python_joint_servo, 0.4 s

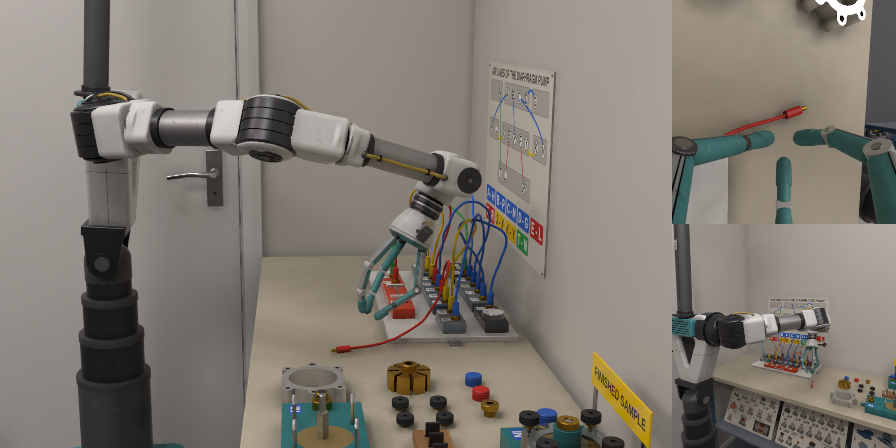R joints 102 39 -120 57 -72 103 41, 542 -349 73, -49 -14 -86, -79 49 37, 22, tips 0 -17 199, 15 9 200, -15 8 199. Torso joints 310. Base. Camera 351 -1933 583, 8 97 -21, 100 -8 0
arm.servo_j([1.773, 0.677, -2.096, 0.999, -1.254, 1.800, 0.723])
arm.gripper.move(0.022)
arm.move_thumb(0.000, -0.017, 0.199)
arm.move_index(0.015, 0.009, 0.200)
arm.move_middle(-0.015, 0.008, 0.199)
torso.move(0.310)
base.move(0.000, 0.000, 0.000)

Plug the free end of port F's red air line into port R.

arm.servo_j([1.768, 0.659, -2.163, 0.953, -1.227, 1.808, 0.963])
arm.move_thumb(0.000, -0.018, 0.199)
